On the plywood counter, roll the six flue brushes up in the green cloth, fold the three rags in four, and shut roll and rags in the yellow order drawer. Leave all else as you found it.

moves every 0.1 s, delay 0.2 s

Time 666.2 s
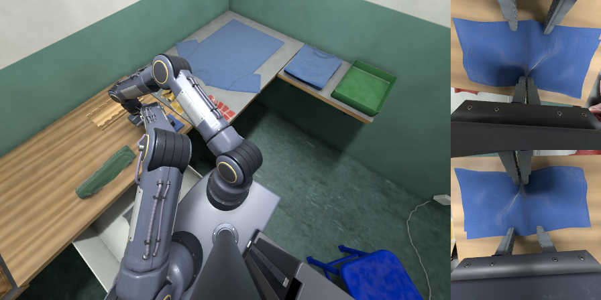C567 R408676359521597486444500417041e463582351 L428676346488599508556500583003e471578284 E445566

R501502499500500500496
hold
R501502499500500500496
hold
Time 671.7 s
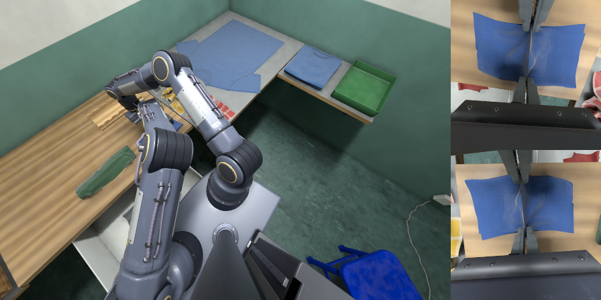C567 R408668359521597486444500417004e465576350 L428668346488599508556500583003e473573282 E445566

R503465495501501501500 L504464492500502500500
R505467492501504501500 L504466487500504500500
R507473486501509501500 L503473479500509500500e506476482
R509479480501514501500 L503480471500514500500
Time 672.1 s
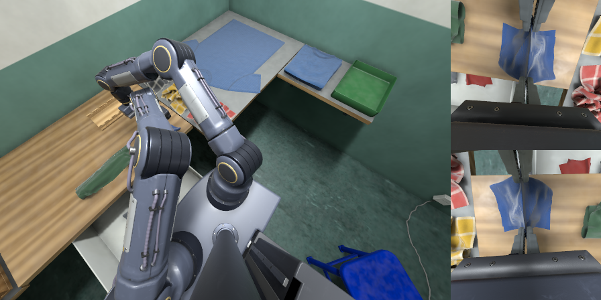C567 R409655358519597487443500418004e470567348 L429654344488599508557500582003e474564276 E445566

R508485478501517500500 L501485467500516499500
R507488478501518500500 L498487467500517499500
R505490478501518500500 L495490468500517499500
R505491478501518500500 L494491469500518499500
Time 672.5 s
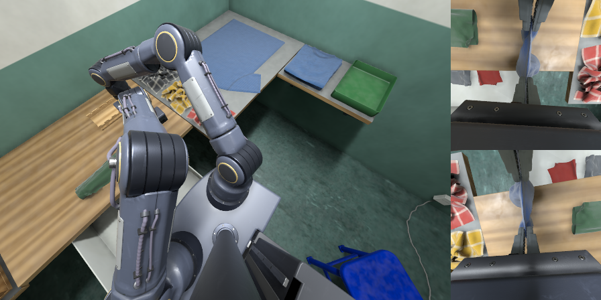C567 R413646350516598485428501431004e475558346 L430645333491599511572499569003e474551267 E445566

R505492478500518500500 L492492468500518499500
R504493478501518499500 L491493469500518499500e485481480
R504494478501518499500 L491494470500517499500e484483481
R504495477501518499500 L491495471500517499500
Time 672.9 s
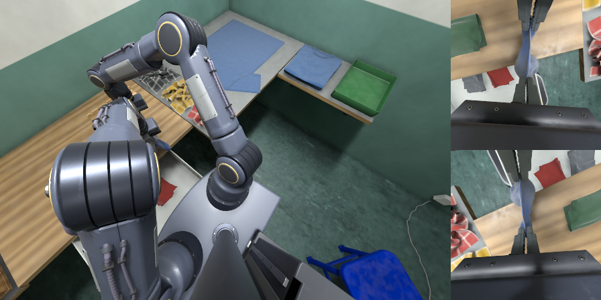C567 R415643342512598482413501451004e479552342 L427642320495599513587498548003e468542257 E445566

R503496477501518499500 L490496472500517499500
R503497477501518499500 L489496472500517499500
R503497477501518499500 L488496473500518499500
R503498476501518498500 L489497474500517498500
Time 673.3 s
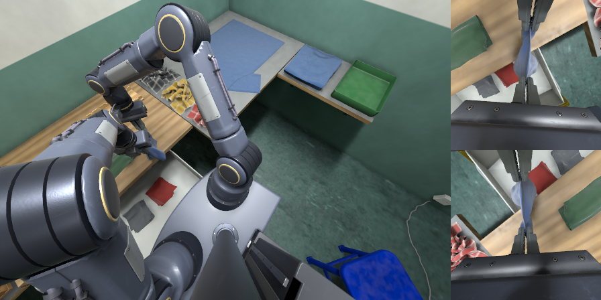C567 R417641332508598480403503474004e482547338 L423640309500599514597497525003e460535248 E445566

R503498475500518498500 L488498473500517498500
R503499476500518498500 L488499474500517498500
R503499475500518498500 L488499475500518499500e481495487
R503500475501518498500 L488500476500517499500e483497489
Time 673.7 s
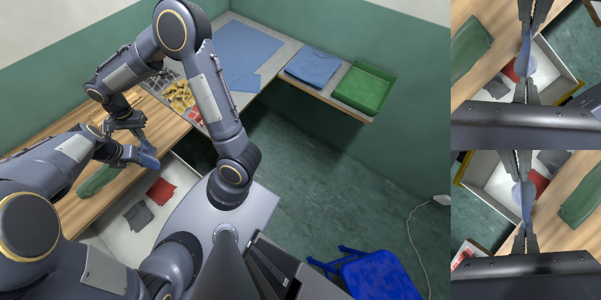C567 R418640323506598479400505499004e483544334 L418639298506599514600494500003e450531240 E445566

R503500474500518498500 L488500476499517498500
R502501473500518498500 L488500476499518498500
R502501474500517498500 L487500478499518498500
R502502473500517498500 L487501478499517498500
